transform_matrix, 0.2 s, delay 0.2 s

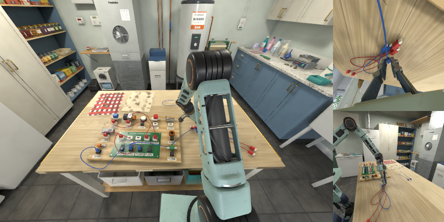R 543 -69 52, 12 -52 -85, 78 58 -24, 15. Base. Camera 3 140 674, 73 5 -68, 6 -100 0
matrix: -0.611 0.782 0.123 0.543 0.632 0.575 -0.519 -0.069 -0.476 -0.240 -0.846 0.052; gripper: 0.015
base: 0.000 0.000 0.000

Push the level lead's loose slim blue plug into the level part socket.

matrix: -0.413 0.880 0.236 0.471 0.663 0.468 -0.584 -0.018 -0.624 -0.084 -0.777 0.062; gripper: 0.000
